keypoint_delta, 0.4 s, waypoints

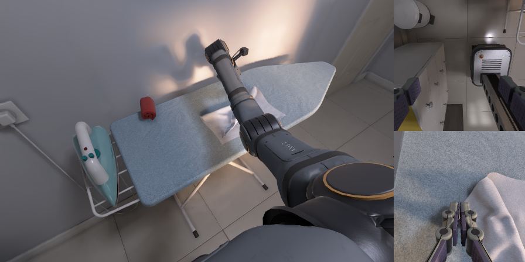R 181 511 671, 50 82 29, 55 -4 -83, 1. L -469 304 44, 0 100 0, 85 0 52, 106. Camera 1436, 0 77 64, 100 0 0

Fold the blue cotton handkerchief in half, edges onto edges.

R579452468437532475453529477 L500500499501500500501500500
